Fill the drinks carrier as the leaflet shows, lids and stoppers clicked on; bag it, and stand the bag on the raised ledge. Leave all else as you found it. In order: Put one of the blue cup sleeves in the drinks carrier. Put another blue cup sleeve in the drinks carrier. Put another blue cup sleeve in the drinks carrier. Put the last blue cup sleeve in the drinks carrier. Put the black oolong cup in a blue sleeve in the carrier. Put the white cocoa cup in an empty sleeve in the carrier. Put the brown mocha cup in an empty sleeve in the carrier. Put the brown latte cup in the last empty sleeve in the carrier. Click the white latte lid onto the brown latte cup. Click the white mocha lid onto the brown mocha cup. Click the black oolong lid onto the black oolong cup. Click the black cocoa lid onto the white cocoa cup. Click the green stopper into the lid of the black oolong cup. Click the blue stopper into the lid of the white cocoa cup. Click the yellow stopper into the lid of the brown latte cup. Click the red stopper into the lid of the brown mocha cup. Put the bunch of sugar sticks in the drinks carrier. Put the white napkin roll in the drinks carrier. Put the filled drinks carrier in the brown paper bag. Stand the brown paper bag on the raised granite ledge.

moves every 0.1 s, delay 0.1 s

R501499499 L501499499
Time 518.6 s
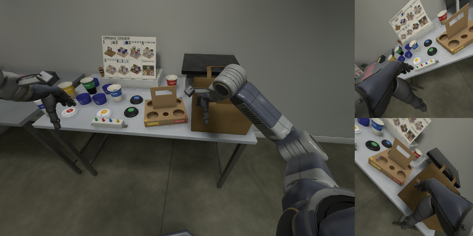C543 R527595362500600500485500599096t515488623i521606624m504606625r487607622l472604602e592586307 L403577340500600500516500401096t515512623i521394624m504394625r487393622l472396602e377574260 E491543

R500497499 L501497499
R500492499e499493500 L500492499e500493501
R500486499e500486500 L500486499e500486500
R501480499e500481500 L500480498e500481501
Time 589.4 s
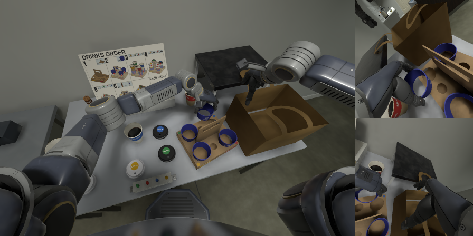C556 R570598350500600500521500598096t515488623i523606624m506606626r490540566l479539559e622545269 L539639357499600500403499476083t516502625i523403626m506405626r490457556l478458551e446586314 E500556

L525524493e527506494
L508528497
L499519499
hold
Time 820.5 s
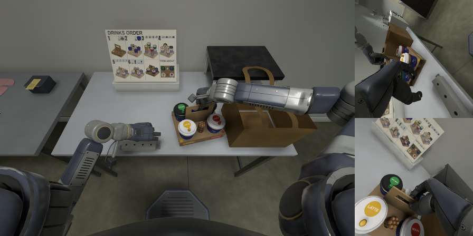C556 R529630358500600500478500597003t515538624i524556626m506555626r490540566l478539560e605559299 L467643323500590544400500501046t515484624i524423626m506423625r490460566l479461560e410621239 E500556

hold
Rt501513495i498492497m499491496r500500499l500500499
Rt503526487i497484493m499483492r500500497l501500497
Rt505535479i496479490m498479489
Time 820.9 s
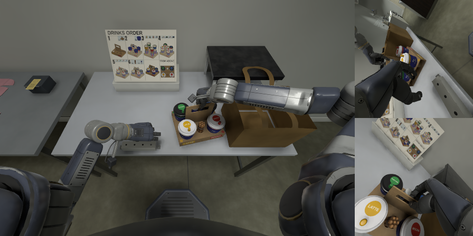C556 R529630358500600500478500597000t515541624i523556625m507556625r490540565l478539559e605559299 L467643323500590544400500501046t515484624i524423626m506423625r490460566l479461560e410621239 E500556

Rr500500497l501501497
Rt505535479i496481491r500500497
R500497499r500500497l500500498
R500491499r500500497l500500498
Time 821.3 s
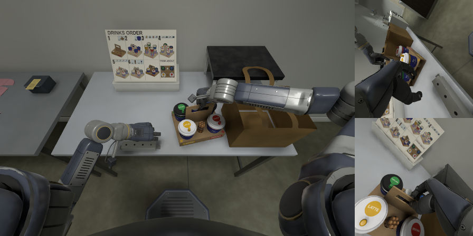C556 R529630358500600500478500597000t515542623i522555625m507555625r490540561l479540555e605559299 L467643323500590544400500501046t515484624i524423626m506423625r490460566l479461560e410621239 E500556

R500483499
R500475499r500501497l500501498
R499468499
R499463499e499478499
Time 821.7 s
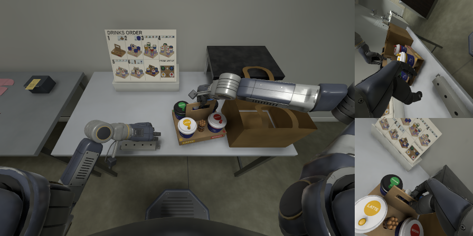C556 R530624357500600500478500597000t515542624i523555625m507554625r490541558l479540553e605556298 L467643322500590544400500501046t515484624i524423626m506423625r490460566l479461560e410621238 E500556

R499461499r499501499l500501499e498477499
R499461499e498477498
R500463498
R500476498r500501499l500501499
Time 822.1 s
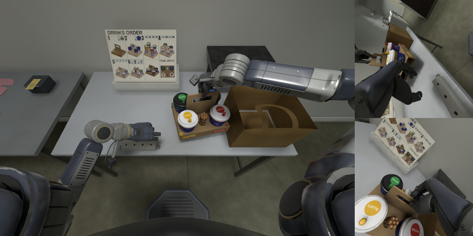C556 R529608358500600500478500597000t515542624i523554625m507554625r490542557l478541552e606547297 L467643322500590544400500501046t515484624i524423626m506423625r490460566l479461560e410621238 E500556

hold
hold
R499496499
hold
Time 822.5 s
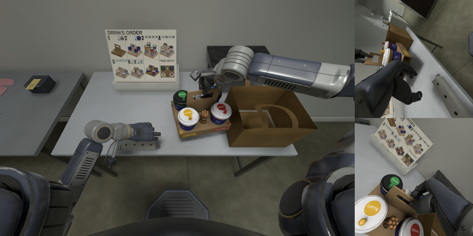C556 R529605358500600500478500597000t515542624i523554625m507554625r490542556l478542551e606544296 L467643323500590544400500501046t515484624i524423626m506423625r490460566l479461560e410621238 E500556

R499492498e498494501 L500496498e501498502
R500487498e498489501 L500490498e501492502
R500481498e499484501 L500485498e501485502
R500476498e499480501 L499480498e500481502
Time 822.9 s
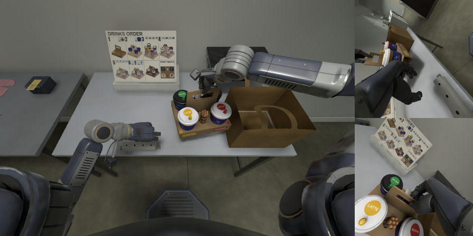C556 R529605357500600500478500597000t515542624i523554625m507554625r490542556l478542551e606544296 L467642322500590544400500501046t515484624i524423626m506423625r490460566l479461560e410622238 E500556

R500471498e499477501 L499475498e500480504
R500472499e499477501 L500476498e500480504
R500475499e498479501 L500479498e500480502
R499477498e498480502 L499480498e500481502
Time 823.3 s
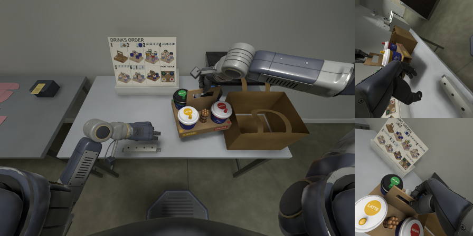C556 R529603358500600500478500597000t515542624i523554625m507554625r490542556l478542551e606544296 L467641322500590543400500501046t515484624i524423626m506423625r490460566l479461560e410622239 E500556

R499478498e499481501 L499481499e501482502
R500477498e499480501 L500481499e501482502
R500476498e499480501 L500480498e500481502
R500477498t505535480i497482491m497480488r500501500e499480501 L500481498e500481501
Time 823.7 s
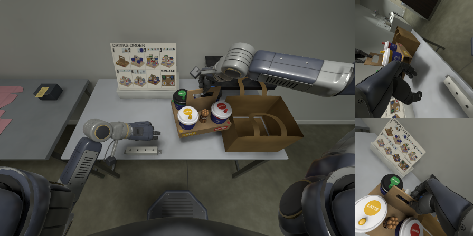C556 R529603358500600500478500597000t515542624i523554625m507554625r490542556l478542551e606544296 L467641322500590543400500501046t515484624i524423626m506423625r490460566l479461560e410622239 E500556

R500478498e499480501 L500481498e501481501
R500476498i498481491e499480501 L500480498e501480502
R500476498i501480490e499480501 L499480498e500480502
R499477498e498480502 L499481498e500481502
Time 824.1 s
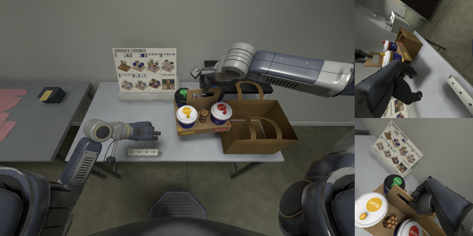C556 R529603358500600500478500597000t517541624i523555625m507552625r490543556l478542551e606544296 L467641322500590543400500501046t515484624i524423626m506423625r490460566l479461560e410622239 E500556

R499478498t502536479i495483492m498484490e498480502 L500481498e500481502
R499477498e499480501 L500481498e501481502
R500480498i498481491m498483489e499481501 L499484498e501481500
R500485498t503536479i502479490e499485502 L499489498e501483499
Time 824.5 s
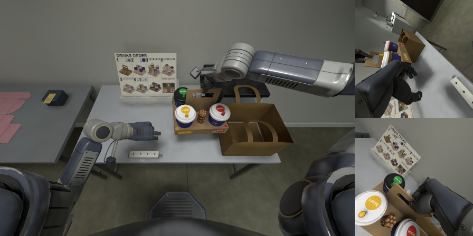C556 R529603357500600500477500597000t516541624i517554625m506552625r490543556l478542551e606544296 L467641322500590544400500501046t515484624i524423626m506423625r490460566l479461560e410622239 E500556

R500491498 L500495498e501491500
Rt500536479i497481491m499486492
hold
hold
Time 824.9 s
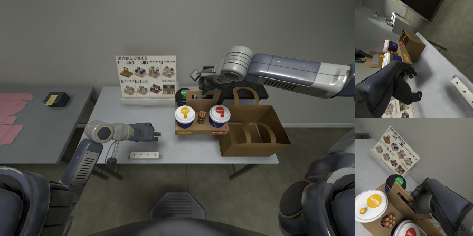C556 R529605357500600500478500597000t518541624i522555625m506551624r490543556l478542551e606544296 L467643322500590543400500501046t515484624i524423626m506423625r490460566l479461560e410621238 E500556

hold
Rt499536479i497482492
B502496500
B505487500
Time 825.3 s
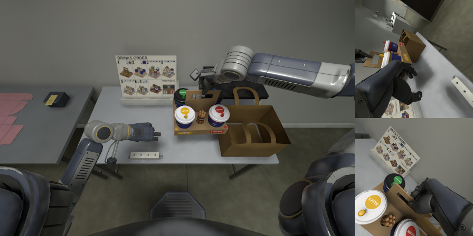C556 R529605357500600500478500597000t517541624i522555625m505552625r490543556l478542551e606544296 L467643322500590544400500501046t515484624i524423626m506423625r490460566l479461560e411621238 E500556

B509477500
B513467500
B517459499
Rt498536479i497482491 B520452499
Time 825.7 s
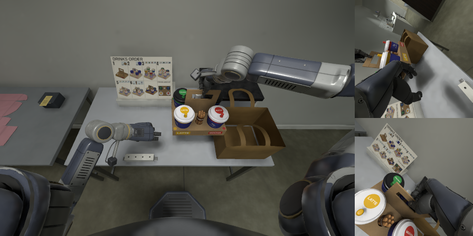C556 R530605358500600500478500597000t517541624i522555625m505552625r490543556l478542551e606544296 L468643323501590544400501501046t515484624i524423626m506423625r490460566l479461560e410621238 E500556

B522447499
Ri495484493 B523443500
Ri492491496 B524441500
R499495496500500500500i494491496m500482489 B524440500
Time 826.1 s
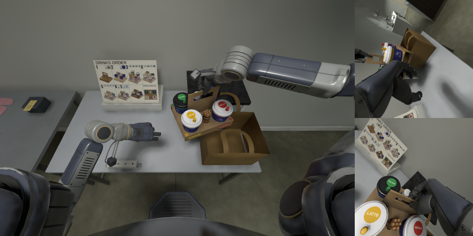C556 R529605358500600500478500597000t513540624i525551624m505555626r490543556l478542551e603544294 L467643322500590543400500501046t515484624i524423626m506423625r490460566l479461560e407621237 E500556

Rt505536480i497488494m499479487 B524440499
Ri497486494m499476486 B523442499
L500499498 B522447499
Ri496488494 B519453500
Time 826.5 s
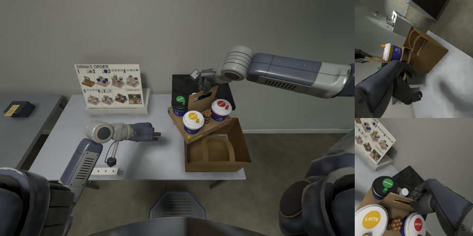C556 R529605357500600500478500598000t511541623i524552625m507556626r490543556l478542551e602544294 L467643322500590544400500501046t515484624i524423626m506423625r490460566l479461560e407621237 E500556

R496495498 L497499497500500500500 B516460500
Rt507536480i497487494m497477486 B513467500
B510476500
L496500497 B506486500
